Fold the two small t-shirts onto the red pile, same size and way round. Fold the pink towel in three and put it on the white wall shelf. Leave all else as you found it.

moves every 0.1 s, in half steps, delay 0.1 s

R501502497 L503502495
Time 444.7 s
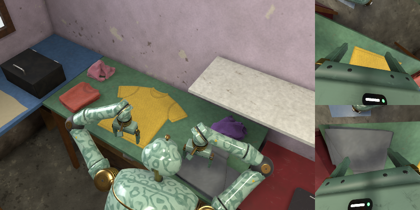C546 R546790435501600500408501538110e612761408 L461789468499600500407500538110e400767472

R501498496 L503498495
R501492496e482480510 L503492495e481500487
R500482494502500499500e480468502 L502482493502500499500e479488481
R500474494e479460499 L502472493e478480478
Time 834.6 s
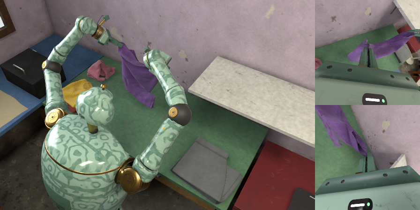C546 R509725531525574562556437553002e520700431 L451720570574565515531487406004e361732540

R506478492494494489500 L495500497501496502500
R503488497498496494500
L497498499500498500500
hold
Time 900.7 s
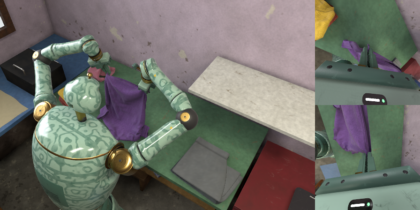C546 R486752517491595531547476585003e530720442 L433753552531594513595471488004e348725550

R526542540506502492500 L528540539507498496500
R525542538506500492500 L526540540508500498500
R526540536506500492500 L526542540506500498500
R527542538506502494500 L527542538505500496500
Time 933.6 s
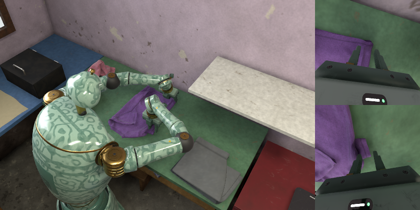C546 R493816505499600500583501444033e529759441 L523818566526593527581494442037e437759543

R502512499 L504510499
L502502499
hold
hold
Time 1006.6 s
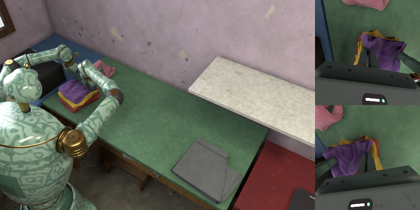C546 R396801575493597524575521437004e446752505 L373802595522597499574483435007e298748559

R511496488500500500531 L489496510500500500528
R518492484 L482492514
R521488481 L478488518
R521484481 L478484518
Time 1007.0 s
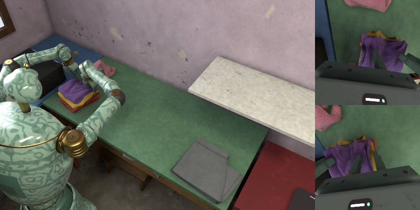C546 R398801573493597524575521437035e449752503 L370802597522597499574483435035e296747559

R517482482 L481482512
R512476486 L483476507
R506470487 L487472504
R503466491 L492468501
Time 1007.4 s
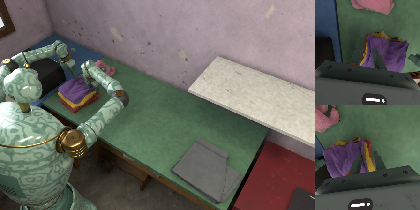C546 R402797569493597524575521437035e453749500 L366798600522597499574483435035e295745559

R503466491 L494466500
R503466491 L494464500
R503466491 L495464497
R505468488498500501500 L497466497501500502500
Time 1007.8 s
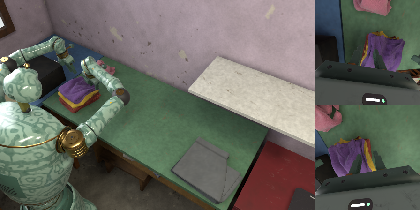C546 R403789567493597524575521437035e454745499 L364791601522598499574483435035e294741558

R504470486496500499500 L499468496
R503472484496500499500 L501468496503500501500
R502472480496500499500 L502468493503500503500
R503472478496500499500 L503468489
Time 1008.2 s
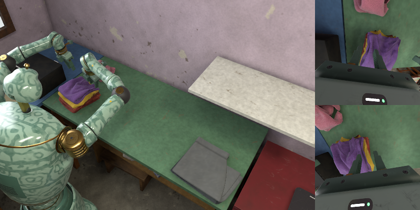C546 R404783564493597522575519437035e455741498 L364783600521598500574484435035e294737557

R503472478496500499500 L505468488503500503500
R501474477496500499500 L505470488503500503500
R500474475496500501500 L504470486503500503500
R500476473496500501500 L507470483
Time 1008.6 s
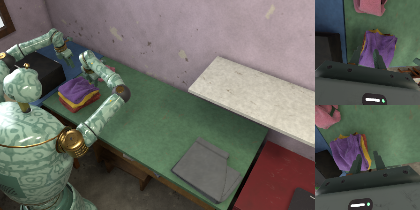C546 R405777560494598519575517436035e456737496 L365777598519598502574487434035e296733556

R500476473496500499500 L509470482501502504500
R500478473496500499500 L509472482
R499484477496500499500 L508476485503500501500
R498488482 L506482487503500501500
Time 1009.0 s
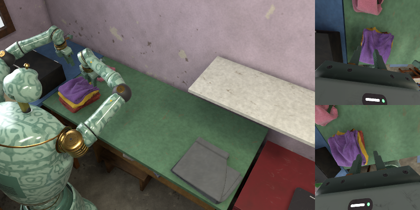C546 R405772554494598516575515436035e458733494 L367770595516599503574490434035e297729555

R500490487 L504488492501500502500
R500494494498500501500 L503494495
hold
R499500498
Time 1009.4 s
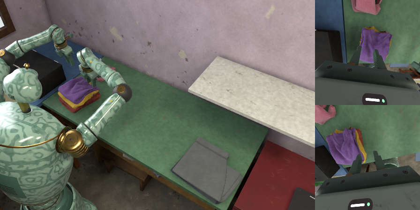C546 R405770551494599515575514435035e458732493 L368768593515599504574491434035e298727554

hold
hold
B501500500
B504500500
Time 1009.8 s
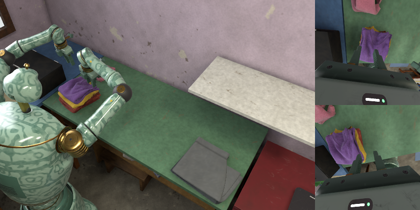C546 R405770551494599514575514435035e458732493 L368768593515599504574491434035e298727554

B507499500
B509499500
B511499500
B513499500
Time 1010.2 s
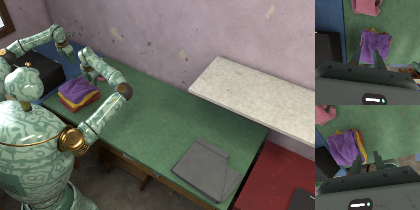C546 R406770553494599514575514435035e459732495 L369768595515599504574491434035e300727556

B515499500
B516499500
B517498500
B518498500
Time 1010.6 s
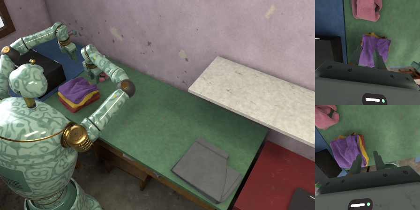C546 R409770559494599514575514435035e462732501 L372768601516599504574491434035e302727562

B519499500
B518499500
B517498500
B517498500
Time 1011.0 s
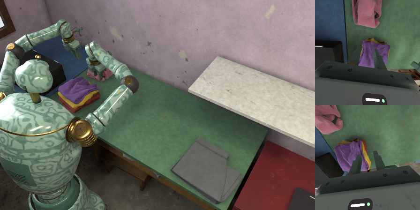C546 R412770567494599514575514435035e466732508 L376768609515599504574491434035e306727570

B515499500
B513499500
B512499500
B509499500
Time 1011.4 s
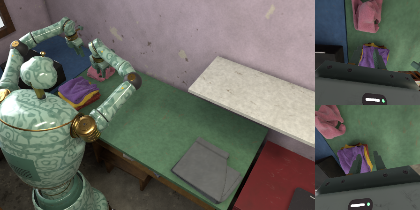C546 R416770573494599514575514435035e469732514 L379768615515599504574491434035e309727576

B507500500
B504500500
R497498499
hold
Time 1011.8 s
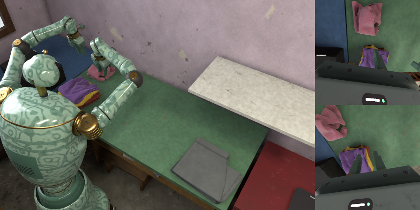C546 R417770576494599514575514435035e470732517 L380768618515599504574491434035e311727579

hold
hold
hold
R503502510506496498500 L501500504504498499500
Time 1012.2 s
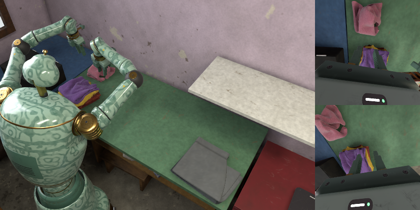C546 R417770575494599514575514435035e470732517 L380768617515599504574491434035e311727578

R505506522511492496500 L506504511508496498500
R507512534515488495500 L510508518509496495500
R508514544519486494503 L512510523513494494503
R509514548523484494500 L511510528515492493500
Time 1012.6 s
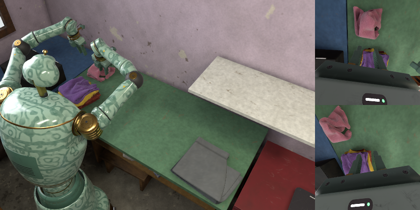C546 R418772581495597523580517442035e470733517 L382769621518598510576493435035e310728579

R511514547523482494500 L511510528515494493500
R511514547523484493500 L512510525515494495500
R509516548523484493500 L512510525515492495500
R509516548523484494500 L511510526515492493500
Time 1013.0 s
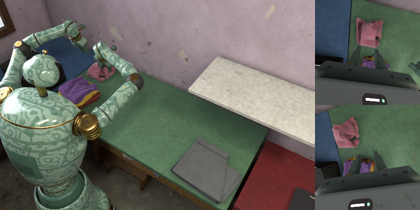C546 R421776593496592538587522456038e471737518 L385772627521595522579497439038e310731580

R509514548523484494500 L511510526513494494500
R507510542521484493500 L512510523513494494500
R507510535517488494500 L511506520511496496500
R506506525514492498500 L506504513510496497500
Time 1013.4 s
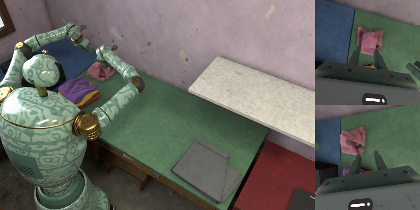C546 R422779603495585552593524471038e472743519 L387775633524592532582499443038e311734581

R504504518510494499500 L503504510
R501502508506496498500 L501500504504498499500
L500498500502500499500
hold
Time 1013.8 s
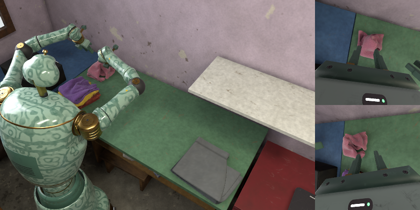C546 R423781606493582557594524476038e472746519 L388775634524590536583500444038e311735581

hold
R513500487503498501503 L513508487497500503503
R526500475503496501504 L529522474493502504500
R538502462503492503500 L546536462490504508500
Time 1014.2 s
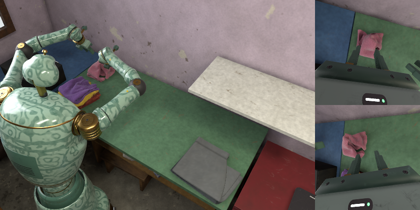C546 R425781605493581558594525477042e474746518 L390777633523591535583500444041e312735581

R541504457505490503500 L551550456487506513500
R539506458507490502500 L548558459485506513500
R531508460505490503500 L539560466485506511500
R522508465504490501500 L532568475487508511500
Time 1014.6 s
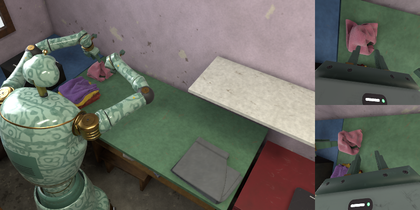C546 R434782596487579560595527485042e484750507 L401788624517596524580501440041e324738580

R516510472504490501503 L525570481489508510500
R510510478503490501500 L517568488490508509500
R507508483502492499500 L512560492492508509500
R503506489 L504548494494506506500
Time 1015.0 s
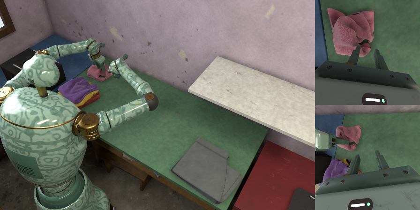C546 R437784590482577561596528493045e489753499 L406804621510598515576502435041e335745579

R499504492502498499500 L501534496495504504500
R498502494 L499516498
R499500498
hold
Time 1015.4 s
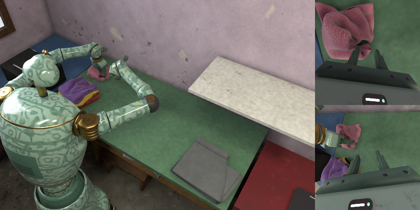C546 R437785589481576562596528495045e491754497 L406810620508599511574502433041e339750578

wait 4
L500498500
hold
hold
L499506498
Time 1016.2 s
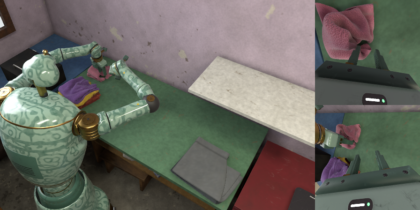C546 R437785589481576562596528495045e491754497 L406810620508599511575502433041e339750578

L499516498498498501500
L500528500
L503534501498496501500
L502534499499496503500
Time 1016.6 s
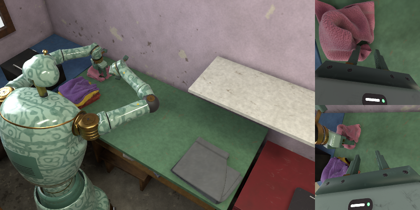C546 R437785589481576562596528495045e491754497 L406814620507599510575501434041e340752577

L502528499499498503500
L500520500498498501500
L499514498
hold
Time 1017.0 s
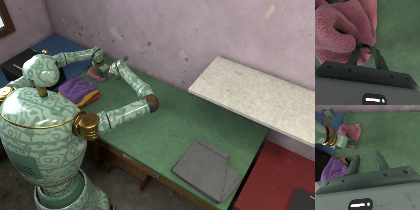C546 R437785589481576562596528495045e491754497 L407820620506599509577501436041e343756576

L500502500
hold
hold
hold
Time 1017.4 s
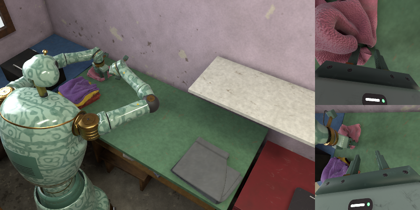C546 R437785589481576562596528495045e491754497 L407821620506599509577501436041e343757576

hold
hold
L499502498
hold
hold
L500502500
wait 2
L499502498500500500494
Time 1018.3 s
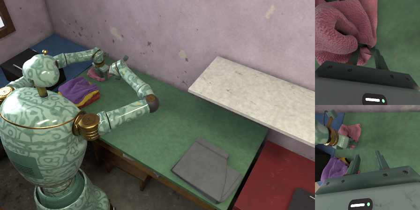C546 R437785589481576562596528495045e491754497 L407821620506599509577501436041e343757576

hold
L500502500
hold
L499502498499500498490
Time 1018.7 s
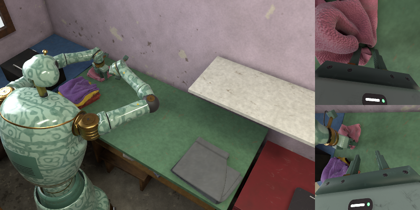C546 R437785589481576562596528495045e491754497 L407821620506599509577502436035e344757576

L499502498499500498490
L499502498498500501503
hold
L500504500500500500490
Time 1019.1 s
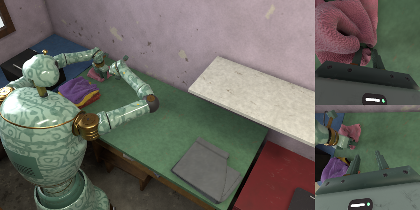C546 R437785589481576562596528495045e491754497 L407822620506599509577501436028e344757576

L498504501499500498490
L499502498499500498504
hold
L500502500500500500490
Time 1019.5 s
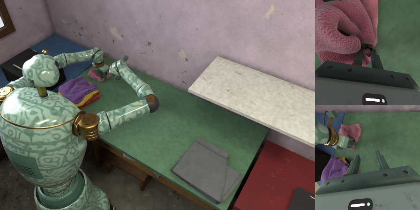C546 R437785589481576562596528495045e491754497 L407822620506599509577501436022e344757576

L500502500500500500490
hold
L499502498500500500503
L499504498500500500494
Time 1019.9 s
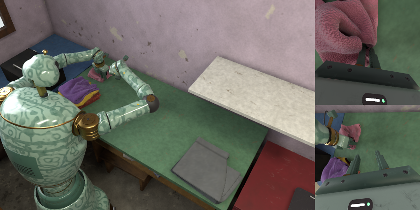C546 R437785589481576562596528495045e491754497 L407822620506599509577501436013e344757576

L497502499500500500492
L499502498499500498495
hold
hold
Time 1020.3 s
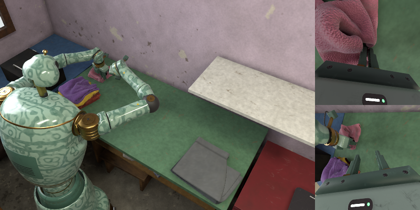C546 R437785589481576562596528495045e491754497 L407822620506599509577501436004e343757576

hold
L500504500
hold
L499502498
hold
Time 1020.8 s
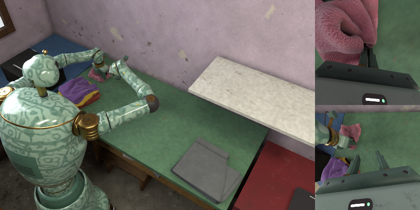C546 R437785589481576562596528495045e491754497 L407822620506599509577501436004e343757576

hold
R501498496502498499500 L501484502502500499500
R501498491504498499500 L503464503504500499500
R501496485506498500500 L504438505505500496500
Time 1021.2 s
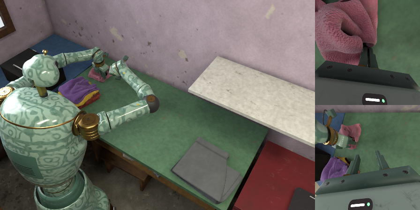C546 R438785589481576562596527496045e491754497 L407820621506599510577501436004e343756576

R500494481508498499500 L504420505506500494500
R500494481510498499500 L504414505508498493500
R502494480510496499500 L503414503508498493500
R504494480511494496500 L504414501510498492500
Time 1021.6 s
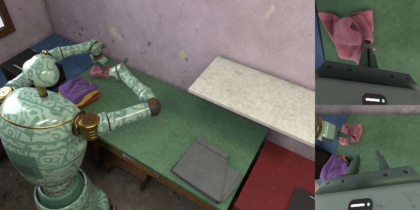C546 R438784585480572567596527499045e493756492 L408803622511598516578502437004e340747577

R505492477511494496500 L504414501512498492500
R505492475511494496500 L504414501513498489500
R505492475513494494500 L504414499515496489500
R503490476511494494500 L504412499515496489500
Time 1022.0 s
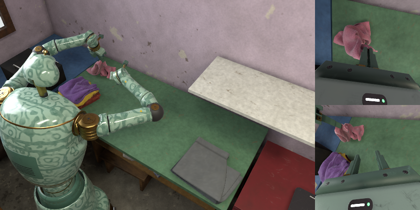C546 R439783580479566572597524506045e496757485 L409784623517595525579502439004e335737577

R502490474511494494500 L504412499513496489500
R502490474513492494500 L503414497513498489500
R504488473513492494500 L503412497515498489500
R502486474511494494500 L505412496515496487500
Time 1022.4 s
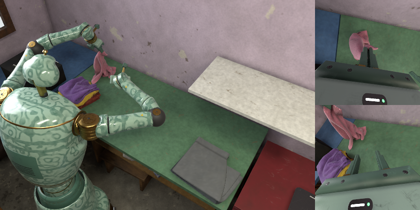C546 R440781575478560577597518513045e498758478 L410765623524590536580502441004e331728576

R500488475510496492500 L505412496515496487500
R500486473512496492500 L505414496517498486500
R500484473512496492500 L505414496517498488500
R498484475510496492500 L504420494515498489500
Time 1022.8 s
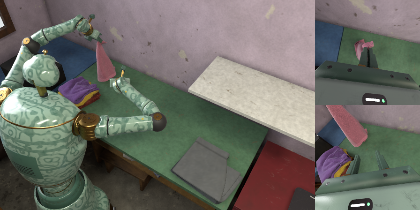C546 R441778569479554582598511518045e499758470 L411745622532582547582501443004e328720573

R498488480509496495500 L504432494511498490500
R497490484507496496500 L503450497510498492500
R499492490505498496500 L501466497507500496500
R498496494 L501482497503500497500
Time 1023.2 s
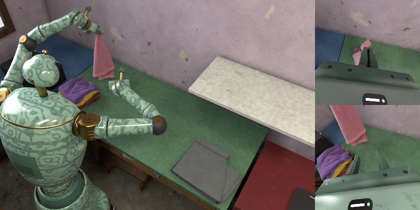C546 R440775565479550584598506521045e500757465 L412732622537575554583500444004e327714570

L499494498
hold
hold
hold
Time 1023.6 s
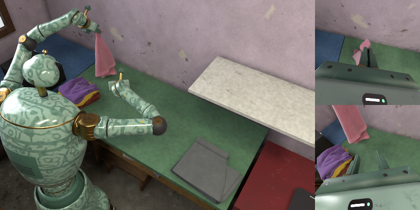C546 R440775564479549585598505521045e500757464 L412731622537575555583500444004e327714569

hold
hold
hold
hold
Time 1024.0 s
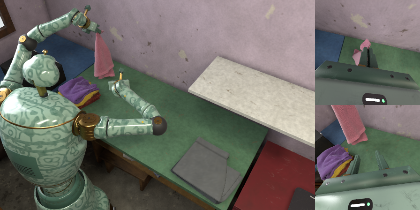C546 R440775564479549585598505521045e500757464 L412731622537575555583500444004e327714569

hold
hold
hold
hold
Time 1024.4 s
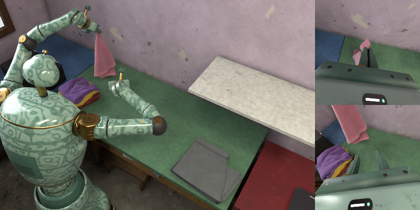C546 R440775565479549585598505521045e500757464 L412731622537575555583500444004e327714569

hold
hold
hold
hold
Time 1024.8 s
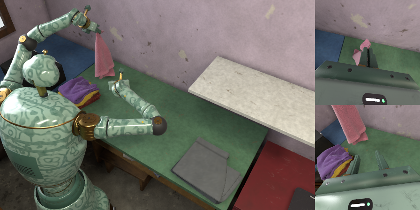C546 R440775565479549585598505521045e500757464 L412731622537575555583500444004e327714569

hold
hold
hold
hold
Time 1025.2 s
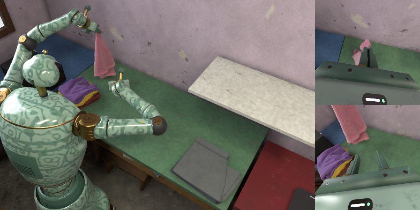C546 R440775565479549585598505521045e500757464 L412731622537575555583500444004e327714569

hold
hold
hold
hold
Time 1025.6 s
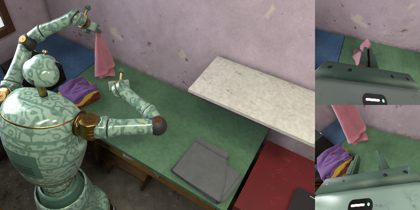C546 R440775565479549585598505521045e500757464 L412731622537575555583500444004e327714569

hold
hold
hold
hold
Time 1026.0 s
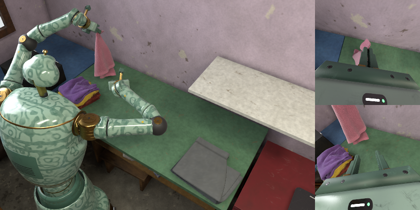C546 R440775565479549585598505521045e500757464 L412731622537575555583500444004e327714569

hold
hold
hold
hold
